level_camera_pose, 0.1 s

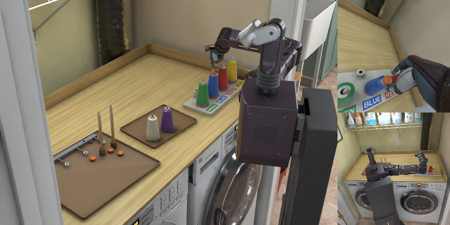R 197 887 1845, -1 100 0, -19 0 98, 16, tips 12 19 105, 13 60 105, 6 36 62, -8 33 55, -18 33 50. Base. Camera 1054, 0 52 85, 100 0 0
R549722711499600500481500598016t500500500i500500500m500500500r500500500l500500500 B500500500

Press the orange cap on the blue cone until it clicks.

R549725711499600500481500598017i499500499r500500499
